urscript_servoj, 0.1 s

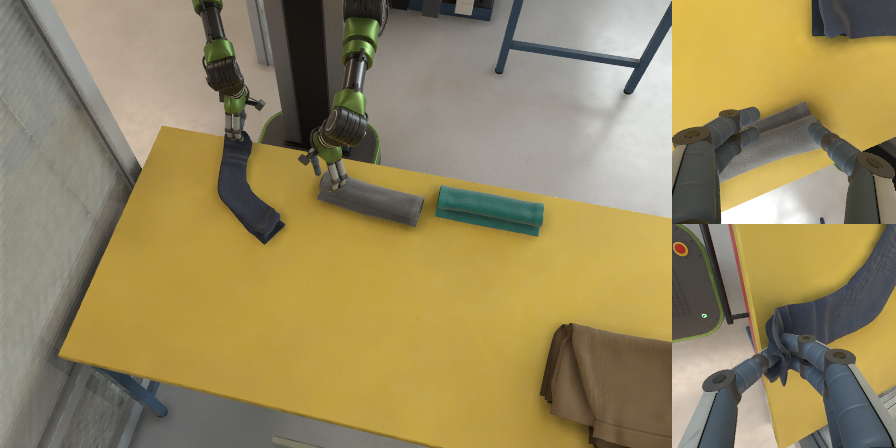R joints -28 -15 91 8 -91 27, 331 -99 844, 38 0 -92, 92 0 38, 0, tips 0 -10 145, 12 4 146, -12 5 147. L joints 5 1 89 30 -106 48, 473 199 933, 21 0 -98, -60 -79 -13, 49, tips 0 33 145, 12 -33 146, -12 -33 146. Torso joints 828. Base. Camera 1317 472 2328, -45 -14 -88, -23 97 -3
servoj([-0.4843, -0.2656, 1.5868, 0.1439, -1.5913, 0.4686]) # right
rq_move(255) # right
set_thumb([0.000, -0.010, 0.145]) # right
set_index([0.012, 0.004, 0.146]) # right
set_middle([-0.012, 0.005, 0.147]) # right
servoj([0.0876, 0.0235, 1.5527, 0.5285, -1.8485, 0.8342]) # left
rq_move(156) # left
set_thumb([0.000, 0.033, 0.145]) # left
set_index([0.012, -0.033, 0.146]) # left
set_middle([-0.012, -0.033, 0.146]) # left
set_torso([0.828])
set_base([0.000, 0.000, 0.0000])

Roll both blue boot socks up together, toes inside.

servoj([-0.4070, -0.1342, 1.4697, 0.1928, -1.7880, 0.4071]) # right
set_thumb([0.000, 0.003, 0.139]) # right
set_index([0.012, -0.006, 0.142]) # right
set_middle([-0.012, -0.006, 0.142]) # right
set_thumb([0.000, 0.034, 0.145]) # left
